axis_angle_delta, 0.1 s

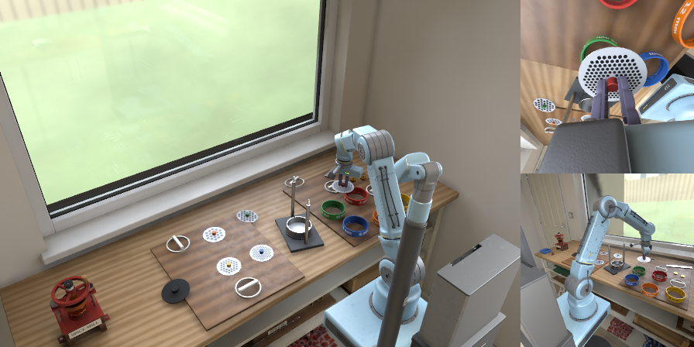R 526 -174 161, -1 1 -100, -87 -49 0, 14. Base. Camera -531 966 1241, 68 -47 -56, -57 -82 -1

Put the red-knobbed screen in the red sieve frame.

position: 1.0 -4.6 -2.7; rotation: -0.78 -0.59 -0.21 0.3; gripper: 0.0
